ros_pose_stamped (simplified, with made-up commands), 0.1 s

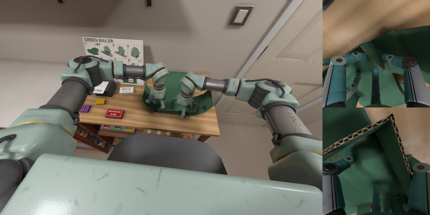R 486 -83 867, 2 1 -100, -53 85 0, 101, tips 0 -58 147, 51 29 147, -51 29 147. L 490 63 899, 0 0 -100, 4 100 0, 39, tips 0 24 145, 27 -16 142, -23 -16 144. Base. Head 6 56. Camera 93 7 1458, 55 6 -83, 11 -99 0
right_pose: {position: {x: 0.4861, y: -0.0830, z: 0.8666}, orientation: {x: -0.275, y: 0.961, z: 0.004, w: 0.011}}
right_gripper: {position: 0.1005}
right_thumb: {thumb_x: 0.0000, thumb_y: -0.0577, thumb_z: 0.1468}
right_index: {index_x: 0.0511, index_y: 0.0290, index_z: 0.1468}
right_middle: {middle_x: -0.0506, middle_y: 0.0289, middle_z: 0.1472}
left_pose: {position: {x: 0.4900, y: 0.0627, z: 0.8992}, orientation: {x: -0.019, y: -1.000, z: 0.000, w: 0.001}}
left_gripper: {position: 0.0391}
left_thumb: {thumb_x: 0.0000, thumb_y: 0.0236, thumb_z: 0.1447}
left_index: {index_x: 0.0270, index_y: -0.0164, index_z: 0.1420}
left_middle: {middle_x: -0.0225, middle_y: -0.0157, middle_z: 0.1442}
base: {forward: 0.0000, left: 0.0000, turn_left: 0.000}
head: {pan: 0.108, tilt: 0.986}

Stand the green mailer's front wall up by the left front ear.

right_pose: {position: {x: 0.4867, y: -0.0843, z: 0.8544}, orientation: {x: -0.275, y: 0.961, z: -0.002, w: -0.003}}
right_gripper: {position: 0.0827}
right_thumb: {thumb_x: 0.0000, thumb_y: -0.0517, thumb_z: 0.1468}
right_index: {index_x: 0.0440, index_y: 0.0256, index_z: 0.1477}
right_middle: {middle_x: -0.0416, middle_y: 0.0239, middle_z: 0.1462}
left_pose: {position: {x: 0.5359, y: 0.0656, z: 0.9080}, orientation: {x: -0.049, y: -0.999, z: 0.000, w: 0.001}}
left_gripper: {position: 0.0422}
left_thumb: {thumb_x: 0.0000, thumb_y: 0.0235, thumb_z: 0.1447}
left_index: {index_x: 0.0310, index_y: -0.0174, index_z: 0.1450}
left_middle: {middle_x: -0.0232, middle_y: -0.0162, middle_z: 0.1439}
